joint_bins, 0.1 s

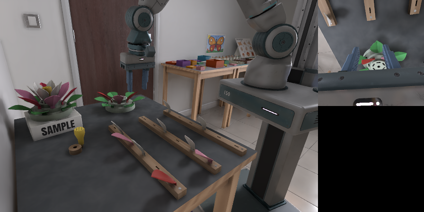R joints 25 33 17 109 -25 40 -94, 537 -123 900, 2 -12 -99, 97 22 -1, 47. Torso joints 513. Base. Camera 699 497 1080, -35 -86 -37, -93 36 2

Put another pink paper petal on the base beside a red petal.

116 131 123 121 135 135 156 109 128 128 128 128
